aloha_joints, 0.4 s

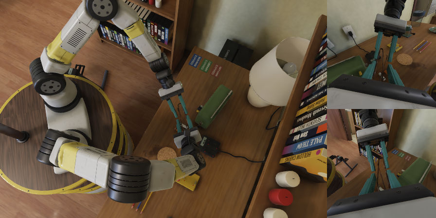R joints 34 42 15 106 49 52 19, 598 -138 160, 18 81 -56, 95 0 31, 39. L joints 9 44 17 114 79 33 10, 599 -98 159, 19 -80 -56, -95 0 -31, 40. Camera 394 -400 1188, 12 32 -94, 96 -29 2
[0.156, 0.772, 0.296, 1.988, 1.371, 0.582, 0.170, 0.36, 0.597, 0.738, 0.263, 1.857, 0.854, 0.901, 0.337, 0.36]

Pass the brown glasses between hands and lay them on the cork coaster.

[0.156, 0.773, 0.295, 1.987, 1.370, 0.582, 0.170, 0.33, 0.595, 0.738, 0.263, 1.857, 0.853, 0.902, 0.339, 0.55]
